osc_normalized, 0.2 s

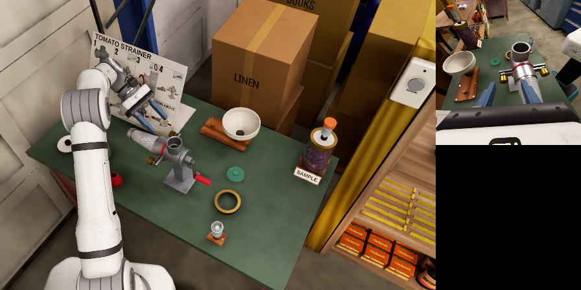R 603 -5 197, -39 -71 -59, -87 49 -1, 55. Camera -137 -260 1111, 59 4 -81, 9 -100 2

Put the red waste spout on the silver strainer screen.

[-0.063, 0.129, 0.124, -0.015, -0.295, -0.201, -0.16]
